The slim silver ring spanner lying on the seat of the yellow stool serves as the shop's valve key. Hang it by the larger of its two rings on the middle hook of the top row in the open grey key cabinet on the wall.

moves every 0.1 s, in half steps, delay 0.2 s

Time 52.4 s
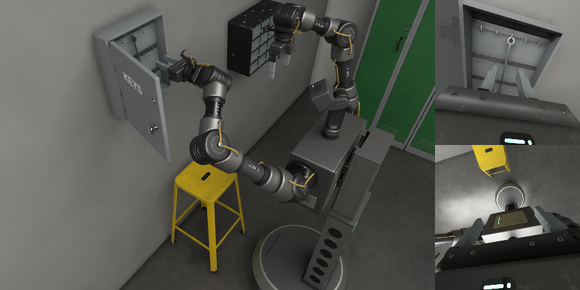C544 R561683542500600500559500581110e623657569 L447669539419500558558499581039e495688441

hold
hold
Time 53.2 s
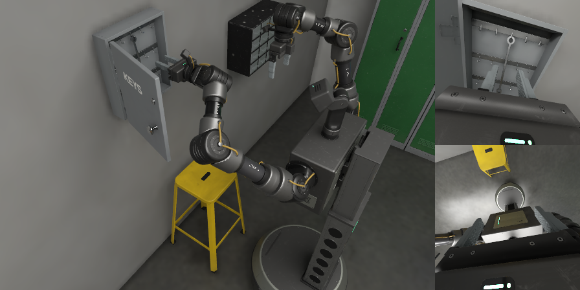C544 R561683542500600500559500581110e623657569 L447669539419500558558500581039e495688441

done
